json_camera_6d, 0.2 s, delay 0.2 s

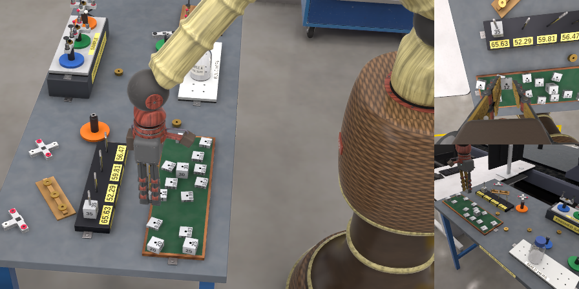R -143 102 1587, -4 75 66, 11 -66 75, 27. Camera 1231, 4 -75 -66
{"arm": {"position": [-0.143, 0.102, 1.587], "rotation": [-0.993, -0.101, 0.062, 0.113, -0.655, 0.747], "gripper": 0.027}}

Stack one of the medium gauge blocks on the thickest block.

{"arm": {"position": [-0.238, 0.080, 1.566], "rotation": [-0.996, -0.083, 0.026, 0.075, -0.658, 0.749], "gripper": 0.018}}
